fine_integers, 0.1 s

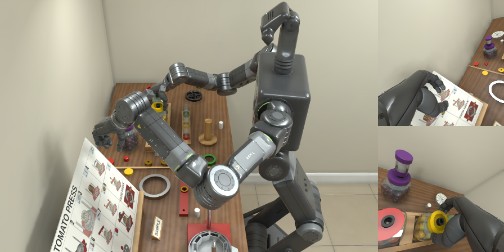R 494 -207 141, 0 0 -100, 94 -33 0, 53, tips 16 12 124, 24 80 125, 6 80 126, -10 43 56, -22 41 51. L 498 349 388, 0 0 -100, -94 34 0, 26, tips 14 -26 124, 24 -67 125, 6 -67 125, -10 -40 66, -22 -39 60. Base. Camera 132 1196 1191, 12 -77 -63, -99 -15 0
49418,-20722,14079,25613,18138,-6,5313,1594,1191,12440,2389,7966,12549,643,8042,12551,-984,4278,5555,-2182,4150,5099,49839,34938,38777,18047,-25684,-35,2568,1444,-2638,12422,2371,-6692,12540,623,-6720,12524,-1016,-3988,6588,-2156,-3868,5951,0,0,0

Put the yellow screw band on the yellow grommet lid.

49338,-20735,13992,23485,20817,-25,5399,1594,1091,12440,2389,8066,12549,543,8142,12551,-1001,4261,5564,-2129,4107,5142,49839,34965,38760,18051,-25685,-42,2618,1457,-2625,12424,2369,-6698,12538,624,-6714,12527,-1022,-3978,6587,-2131,-3868,5950,3,10,3
